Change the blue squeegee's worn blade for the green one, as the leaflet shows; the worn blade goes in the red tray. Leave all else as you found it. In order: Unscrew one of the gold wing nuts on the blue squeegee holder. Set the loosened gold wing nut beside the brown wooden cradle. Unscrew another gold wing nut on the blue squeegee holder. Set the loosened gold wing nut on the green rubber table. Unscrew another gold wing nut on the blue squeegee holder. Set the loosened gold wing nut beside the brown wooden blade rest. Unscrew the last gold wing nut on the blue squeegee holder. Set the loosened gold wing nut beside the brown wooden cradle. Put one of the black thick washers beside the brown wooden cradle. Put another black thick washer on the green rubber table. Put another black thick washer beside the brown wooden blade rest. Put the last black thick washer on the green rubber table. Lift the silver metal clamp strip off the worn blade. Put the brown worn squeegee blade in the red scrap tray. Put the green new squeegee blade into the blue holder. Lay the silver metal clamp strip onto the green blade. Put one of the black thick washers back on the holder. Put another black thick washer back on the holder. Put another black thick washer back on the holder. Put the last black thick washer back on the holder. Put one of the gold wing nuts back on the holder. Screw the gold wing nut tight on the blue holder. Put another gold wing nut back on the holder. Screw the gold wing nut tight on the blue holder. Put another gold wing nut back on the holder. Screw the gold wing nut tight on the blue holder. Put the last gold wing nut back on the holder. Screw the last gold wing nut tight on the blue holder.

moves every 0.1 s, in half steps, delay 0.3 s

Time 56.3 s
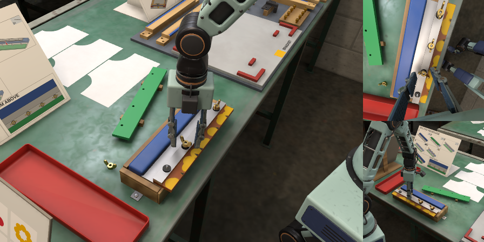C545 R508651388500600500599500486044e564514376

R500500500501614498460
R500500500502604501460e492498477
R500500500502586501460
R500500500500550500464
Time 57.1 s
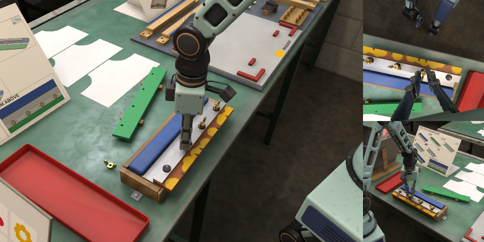C545 R508651388500600500494500400019e559513365

hold
R501500498500452500500
R501500498500402500500
R502500501500384500500
R502500501500384500500
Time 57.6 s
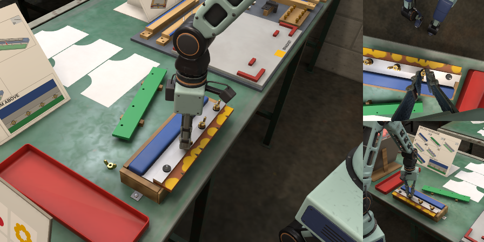C545 R508651388500600500492500400014e559513365

R502500501500386500500
R502500501500386500500e516504536
R499500502500386500500
R499500502499386502500
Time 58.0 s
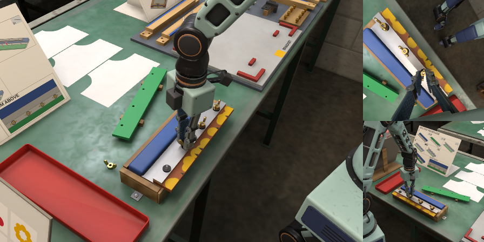C545 R508651387500600500566500425014e561513370

R499500502499384502500
R499500502500386500500
R499500502500386500500
R497500501498386499500
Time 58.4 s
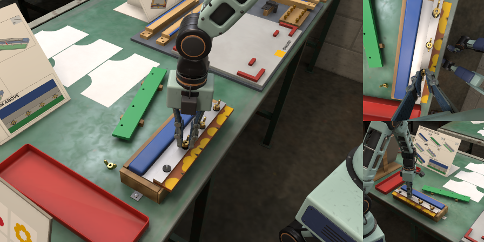C545 R508651387500600501600500502014e565514377

R497498501498384499500e517516543
R497498501499386502500
R497498501499382502500
R497498501499384502500
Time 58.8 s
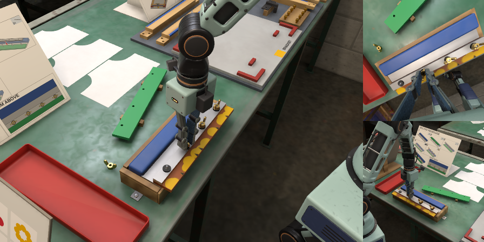C545 R509651387500600500562500578014e567516384

R498498499497384501500e519522546
R498498499497386501500
R498498499499386502500
R499498497499386502500e519530546
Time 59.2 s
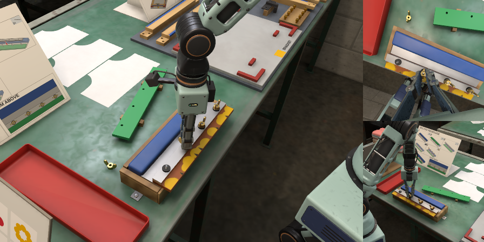C545 R508651388500600500479500598014e571520393

R501498498498384499500
R500498500498386499500
R500498500498384499500
R502498501497386501500
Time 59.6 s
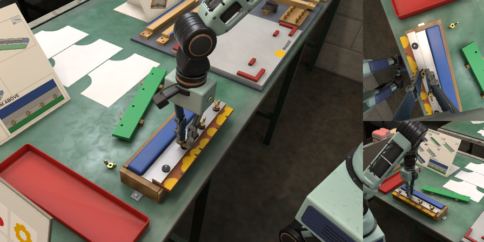C545 R508651388500600500411500546014e574525402

R502498501497386501500e518540541
R502498501500386500500
R500498500500386500500
R501498498500392500530e512540530
